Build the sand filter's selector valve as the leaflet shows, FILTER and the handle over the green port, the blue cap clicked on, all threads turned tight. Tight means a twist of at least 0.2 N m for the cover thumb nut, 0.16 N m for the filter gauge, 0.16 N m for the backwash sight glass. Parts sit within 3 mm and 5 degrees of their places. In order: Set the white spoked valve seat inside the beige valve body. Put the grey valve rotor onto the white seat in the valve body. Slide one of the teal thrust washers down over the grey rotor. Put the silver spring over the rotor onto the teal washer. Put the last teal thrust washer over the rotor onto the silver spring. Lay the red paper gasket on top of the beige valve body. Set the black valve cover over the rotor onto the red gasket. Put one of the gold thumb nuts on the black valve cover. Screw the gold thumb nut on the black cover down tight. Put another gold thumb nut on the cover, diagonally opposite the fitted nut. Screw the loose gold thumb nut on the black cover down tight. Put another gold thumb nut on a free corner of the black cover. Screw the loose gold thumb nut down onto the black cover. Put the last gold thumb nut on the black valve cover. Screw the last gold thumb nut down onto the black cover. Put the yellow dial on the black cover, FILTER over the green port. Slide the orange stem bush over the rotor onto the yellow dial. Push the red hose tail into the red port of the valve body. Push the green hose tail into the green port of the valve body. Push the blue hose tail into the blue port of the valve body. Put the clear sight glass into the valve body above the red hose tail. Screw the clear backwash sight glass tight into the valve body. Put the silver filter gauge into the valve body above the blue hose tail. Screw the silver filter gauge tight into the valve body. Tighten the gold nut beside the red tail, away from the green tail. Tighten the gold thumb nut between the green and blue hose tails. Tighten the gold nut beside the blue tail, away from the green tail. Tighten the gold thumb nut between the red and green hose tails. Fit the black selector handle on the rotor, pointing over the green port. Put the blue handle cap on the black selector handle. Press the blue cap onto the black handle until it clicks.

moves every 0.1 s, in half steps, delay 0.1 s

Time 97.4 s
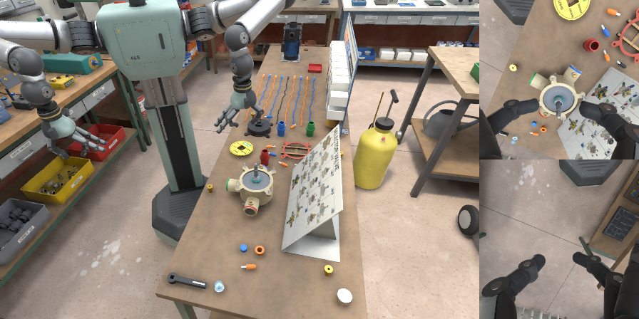C541 R350639431500600500597500525036t500472645i523599633m500526647r477601631e288547465 L497639466500600500597500524047t500534629i523397629m500469630r477397629e534544525

hold
hold
hold
L520516520500482500500
L542536538500462500500
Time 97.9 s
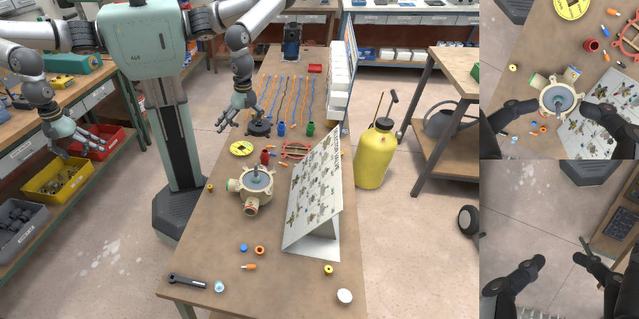C541 R350639431500600500597500525036t500472645i523599633m500526647r477601631e288547465 L497639466500600500597500524047t500534629i523397629m500469630r477397629e534544525

L557552552500448500500
L565560560500442500500
L568562563498440499500
L569562561498438499500
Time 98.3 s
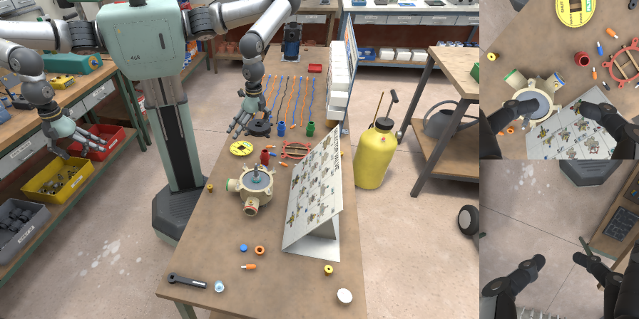C541 R350639431500600500597500525036t500472645i523599633m500526647r477601631e288547465 L508650476500600501583500556047t500534629i523397629m500469630r477397629e540553537

L565562560500438500500e517564570
L565560558500438500500e511562571
L567560559501438498500e507554570
L567562561501438498500
